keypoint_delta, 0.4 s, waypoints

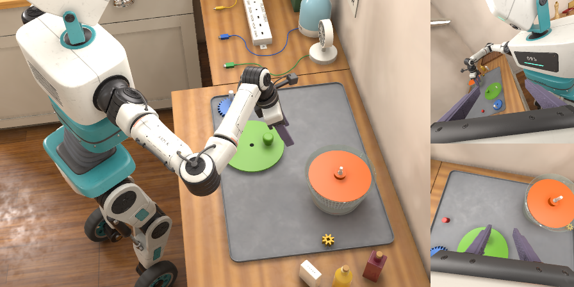R 133 1259 998, 35 94 4, 12 -1 -99, 61. L -268 1000 1381, 22 44 -87, -94 34 -6, 128. Base. Camera 2299, -5 79 61, 100 6 0

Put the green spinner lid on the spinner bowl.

R449553549489499508506501511 L500500500 B500500500
